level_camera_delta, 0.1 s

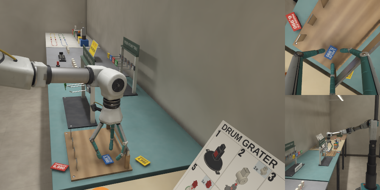R -78 549 756, 0 100 1, 87 -1 49, 62, tips 0 -37 200, 32 19 199, -32 19 200. Base. Camera 589, 3 37 93, 100 -9 0

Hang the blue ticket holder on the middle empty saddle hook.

R500516501500500500501t500500500i499499500m501499500 B500500500
